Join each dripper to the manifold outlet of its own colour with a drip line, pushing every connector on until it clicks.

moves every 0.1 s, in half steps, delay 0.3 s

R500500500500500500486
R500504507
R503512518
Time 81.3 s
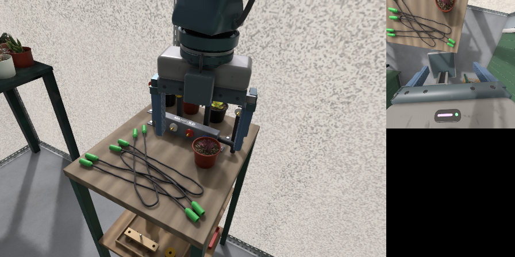C537 R504557321499600500598501478110e455457261

R508526540
R515542565
R520558587
R522566600
R522570607501498498500
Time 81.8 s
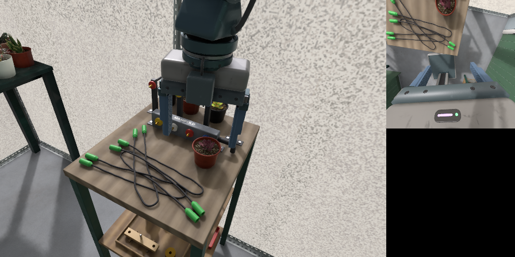C537 R505562328499600499598501478096e459459268

R521570608
R520568606
R521566604
R519560589
R514554569
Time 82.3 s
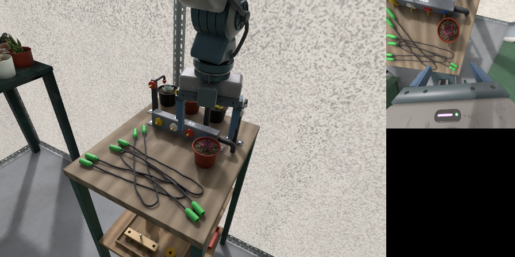C537 R510579354500600499598500479096e471472293

R509544543
R504540521
R503528507
hold
R500502500
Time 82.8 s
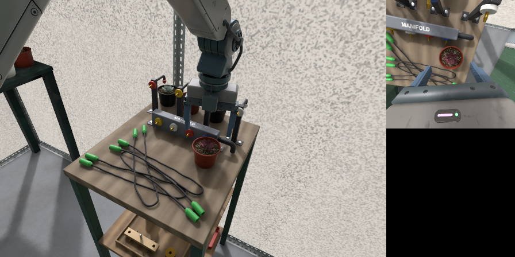C537 R513593370500600499598500479096e476485307

hold
hold
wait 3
R501514498
R503530499
R503552499
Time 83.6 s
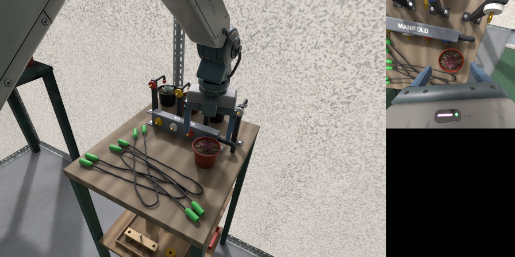C537 R513594370500600500598500479096e476486307

R502562501
R500554500
R500534500
R498514499
R500504500
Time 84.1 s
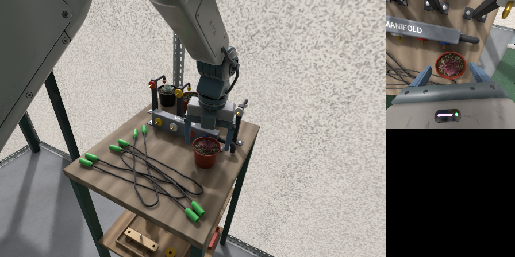C537 R514606370500600499598500479096e479492311

hold
R500500500502500501497
hold
hold
hold
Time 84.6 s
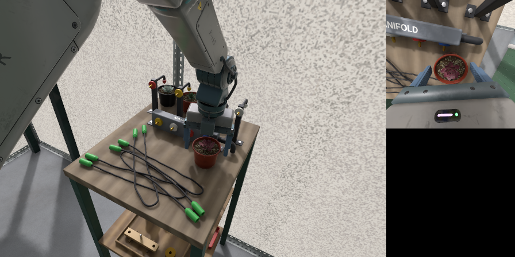C537 R514608370500600500598500479096e479492312

hold
R500498500500500500497
hold
R500500500500500500497
hold
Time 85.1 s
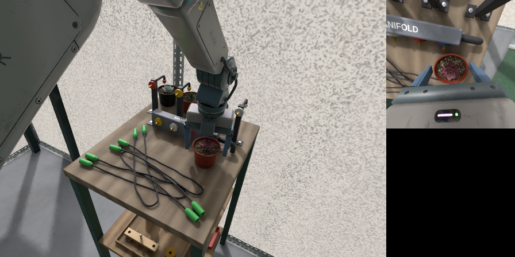C537 R514608370500600500598501479090e479492312

R500500500500500500497
hold
R500500500500500500497
hold
R501500498500500500497
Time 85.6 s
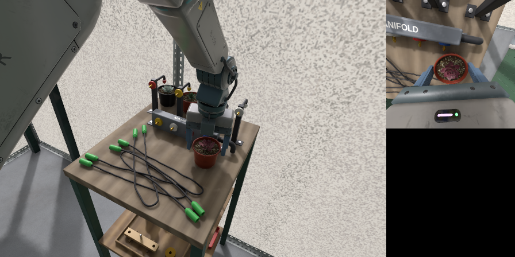C537 R514608370500600500598501479084e479492312

hold
R500498500500500500497
hold
R500500500500500500497
hold
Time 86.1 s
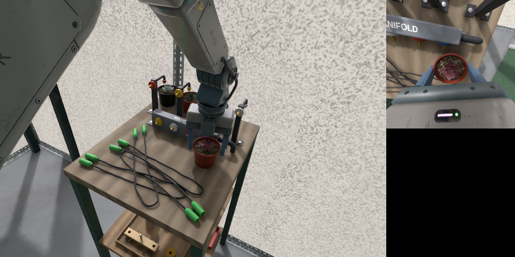C537 R514608370499600500598501479075e480492312

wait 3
R513490494
R528482484
R546484474
R549496469
R537510478
R518516490
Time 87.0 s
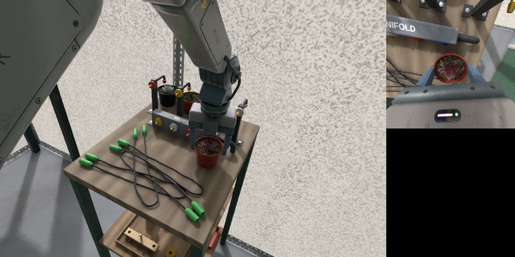C537 R517606368499600500598501479076e482491310

R504512498
hold
hold
R500502500500500500516
hold
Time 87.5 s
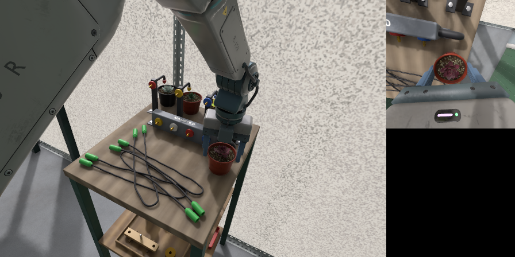C537 R524608364499600500598501479076e485493309

hold
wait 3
R500486500
R500470500
R500442500
R499422497500500500460
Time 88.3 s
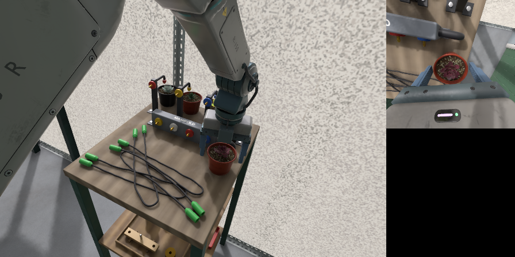C537 R524608364499600500598501479092e485492309

R497418493500508500460
R494432487500518500460
R485458475500542500475
R477480461500566500500
R471494447500586500500
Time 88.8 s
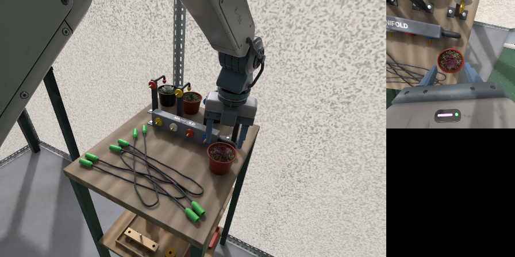C537 R523592363500600501597501475043e480484303

R468498441500598500500
R467500438499604502500
R465498437499606502500
R467498435500604500500
R467498435500604500500
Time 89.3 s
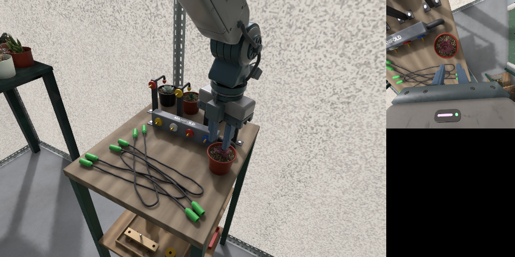C537 R517588352500600501561500421028e470475298

R465500437500604500500
R466502440500604500500
R469516444500594500500
R475534452502580501500
R483564466499556502500
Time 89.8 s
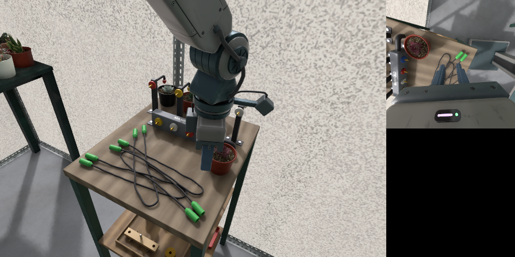C537 R509588336500600500474500403028e459469292

R491584480499532502500
R495578492500514500500
R499554497
R500524500
R500508500
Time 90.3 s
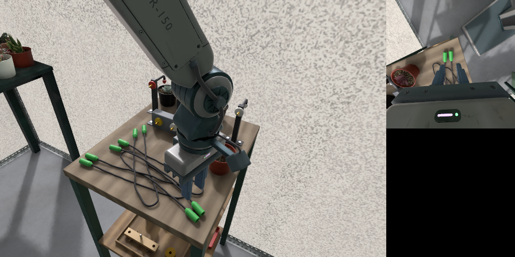C537 R504601326500600500429500430028e460473299

hold
hold
hold
hold
hold
R500514500500500500490
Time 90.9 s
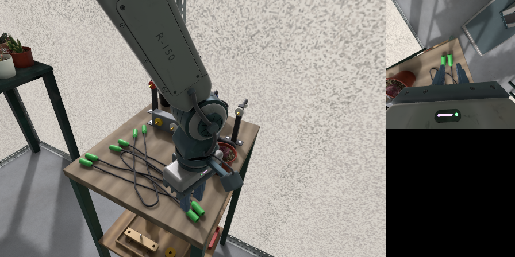C537 R504606326500600500428500430028e461475300

R498530499
R499546497
R498552496
R499544497
R500530500
R503522502500500500483
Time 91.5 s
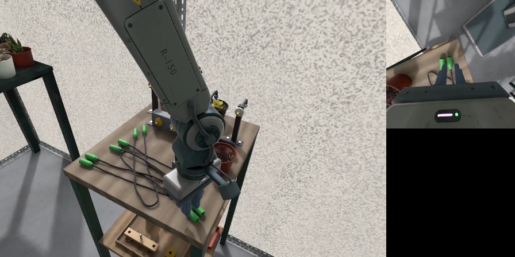C537 R503614326500600500428500430018e466479304

hold
hold
R503506502500500500500
hold
hold
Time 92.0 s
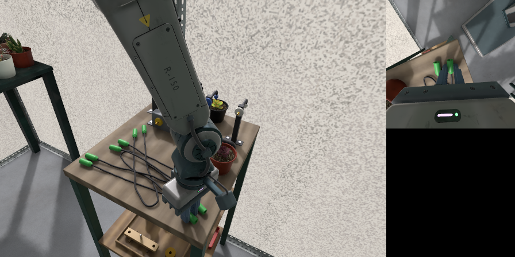C537 R503618325500600500428500430014e468481306

R502488504501498498500
R504470509501492498500
R501444522500474500500
R502432536500452500500
R504440556500428500500
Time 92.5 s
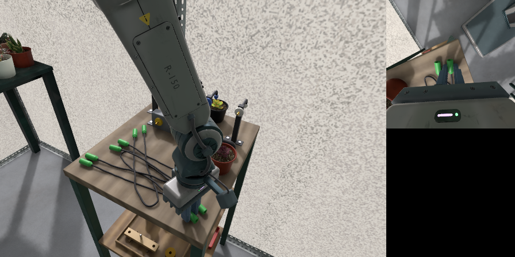C537 R504615326500600500430500429014e466479305

R507460570498412499500
R507474577498404499500
R506478579500400500500
R506476579500400500500
R506476579500398500500
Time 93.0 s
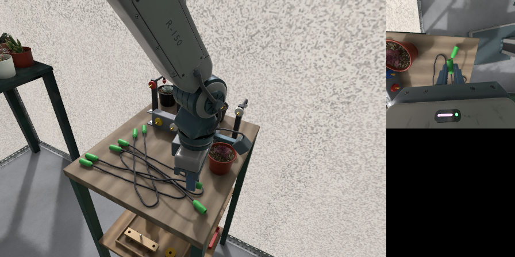C537 R504603340501600499485500401014e464476302

R505480580500400500500
R507486577500402500500
R509504573501414498500
R511526567501430498500
R510550553500454500500
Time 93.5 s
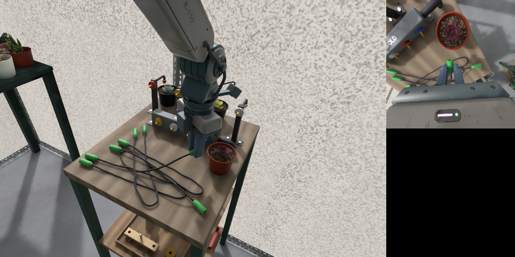C537 R506597360500600500567500425014e470481305

R512560538500476500500
R510554522
R506538513
R501520505
hold
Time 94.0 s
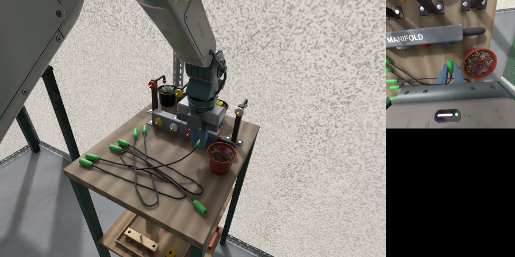C537 R509608372500600500589500455014e477492313

hold
hold
hold
hold
hold
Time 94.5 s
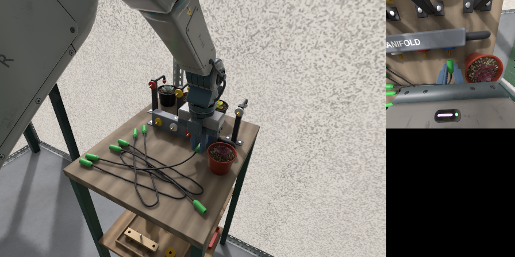C537 R509611373501600500589500454014e477494315

hold
R502500501500498500500
R505500503499498502500
R506500506499498502500
R506500509
R505500510
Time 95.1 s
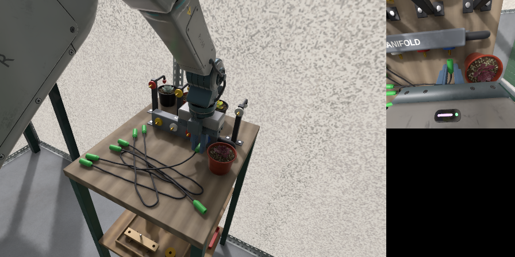C537 R509611373501600500589500455014e478495315

R505500510
R505500510
R505500510
R505500510
R505500510
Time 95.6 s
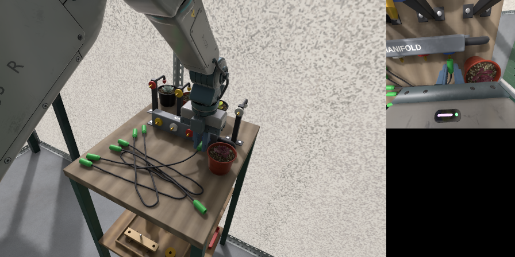C537 R510611376500600500589500455014e478497316

R506498513503500499500
R509498517
R510498518
R511500521505500496500
R513500524
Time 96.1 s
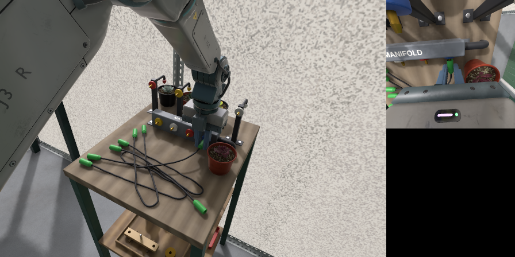C537 R511611377499600499589500455014e479498317

R514500527508500495500
R516500531
R519500535509500496500
R521498538512500496500
R519498535
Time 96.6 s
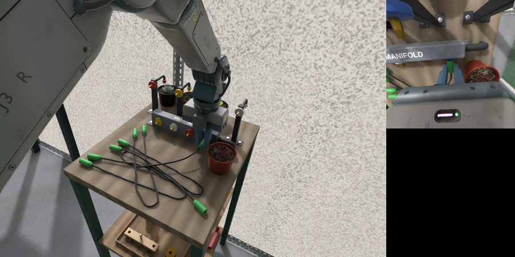C537 R512611378499600498589500455014e479500318

R521498538
R523498539511498493500
R523498539
R521498538513498494500
R521498538
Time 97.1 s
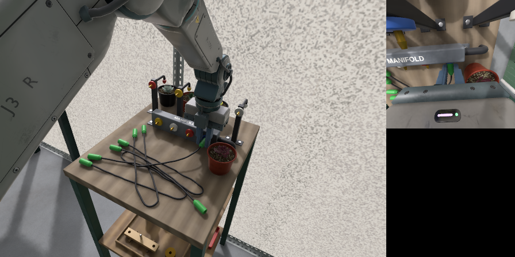C537 R513611380499600499589500455015e480502319

R502504504500500500500
hold
hold
hold
hold
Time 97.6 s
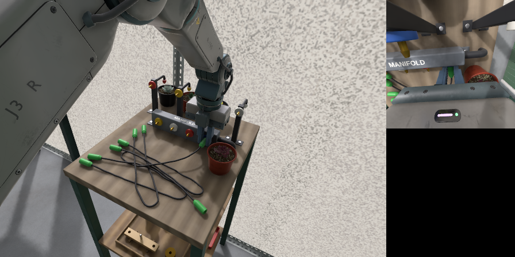C537 R513611381499600499589500454014e480501319

hold
R502504501500498500500
R499504497
hold
hold
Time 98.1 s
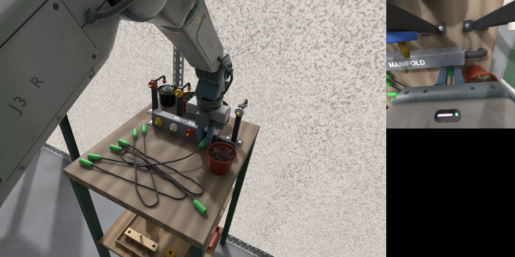C537 R513611381499600499589500455014e480502319

R500500500500500500500
hold
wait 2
R500500500500500500514
hold
hold
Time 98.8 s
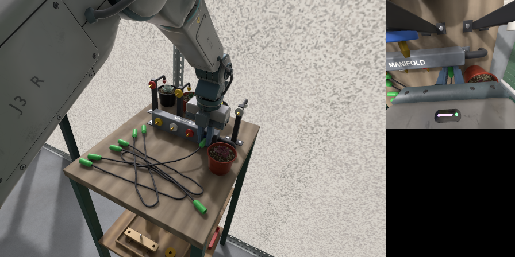C537 R513611381500600500589500455014e480501318

hold
R497486498
R491472499497496501500
R473462507498488499500
R449464518500480500500
R418474532500470500500
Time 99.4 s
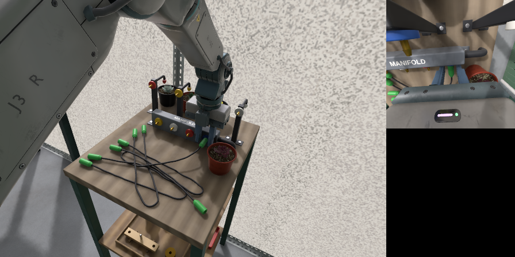C537 R513609381499600499590500455028e479500318

R396484540500460500500
R382490548500454500500
R379492549500454500500
R381492547500454500500
R387494544500456500500
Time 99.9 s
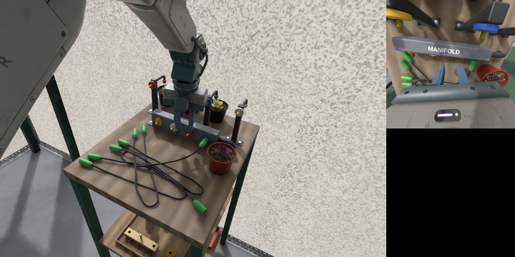C537 R492603389500600499598500482028e470496319

R411502535502466501500
R438514526502476501500
R467528513500486500500
R484532507
R496522502
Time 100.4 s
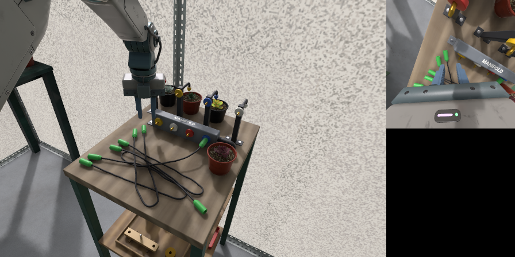C537 R467603399500600499599500515028e460499324

hold
hold
hold
hold
hold
hold
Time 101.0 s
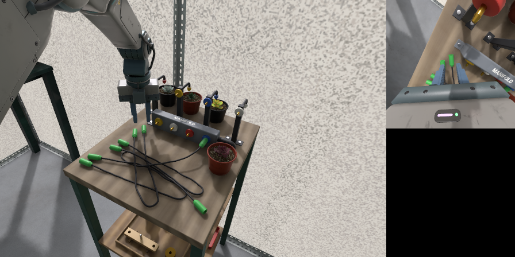C537 R465607399500600499598500518028e459502326

hold
R503514499500500500494
R504530500502500501500
R507544500
R506548501
R504542500
R502528501
R500514500
